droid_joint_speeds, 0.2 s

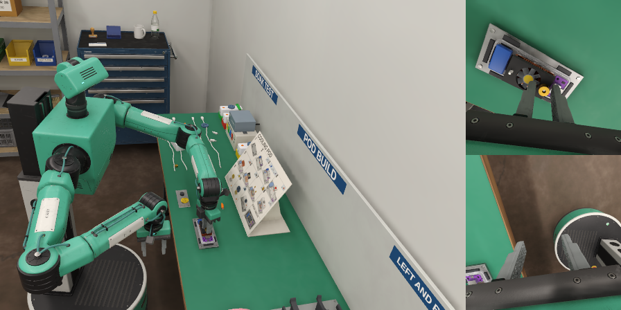R joints 76 80 -78 133 87 -90 -51, 402 -362 112, 1 0 -100, -97 -24 -1, 55. L joints 80 -6 -87 69 -101 90 109, 580 -165 55, 0 0 -100, 56 -83 0, 23. Torso joints 577. Base. Camera 587 -1340 1167, 5 84 -54, 100 1 10

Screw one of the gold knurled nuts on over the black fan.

[0.00, 0.00, 0.00, 0.00, 0.00, 0.00, 0.00, 0.50, -0.07, -0.01, 0.10, -0.01, -0.10, 0.07, 2.04, 0.79, 0.000, 0.000, 0.000, 0.00]
